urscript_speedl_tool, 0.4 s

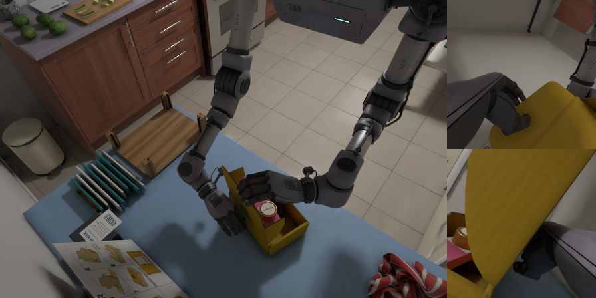R 1 899 415, 47 77 -43, 41 -62 -67, 13, tips 15 33 125, 22 60 125, 5 60 126, -12 61 121, -31 62 110. L 21 688 404, -85 52 -8, 52 85 -5, 27, tips 16 -29 123, 23 -72 125, 5 -69 124, -13 -67 122, -32 -68 110. Base. Camera 963, -5 78 63, 100 6 0

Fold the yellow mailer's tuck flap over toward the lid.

speedl(in_tool([0.000, 0.000, 0.000, 0.00, 0.00, 0.00]), a=5) # right
rq_move(220) # right
set_thumb([0.000, 0.000, 0.000]) # right
set_index([0.000, 0.000, 0.000]) # right
set_middle([0.000, 0.000, 0.000]) # right
set_ring([0.000, 0.000, 0.000]) # right
set_little([0.000, 0.000, 0.000]) # right
speedl(in_tool([0.011, 0.008, -0.014, 0.00, 0.00, 0.00]), a=5) # left
rq_move(254) # left
set_thumb([0.001, -0.004, -0.001]) # left
set_index([0.000, 0.008, 0.000]) # left
set_middle([0.000, 0.008, 0.000]) # left
set_ring([0.001, 0.010, 0.000]) # left
set_little([0.002, 0.009, 0.000]) # left
set_base([0.000, 0.000, 0.000])
